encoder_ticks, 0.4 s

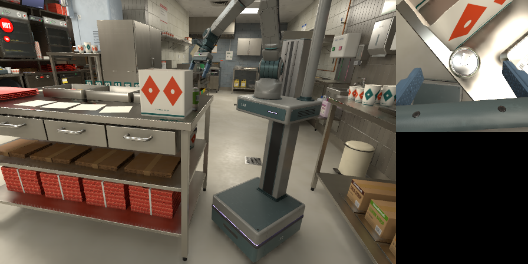R joints -27 23 -85 131 63 55 73, 391 -232 1094, 44 7 -90, 16 -99 0, 110. Torso joints 588. Camera 1031 744 1171, -53 -78 -34, -83 55 2
1742,2312,1078,3533,2763,2675,2878,110,588

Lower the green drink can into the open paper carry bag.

1843,2362,1203,3545,2860,2652,2804,110,588
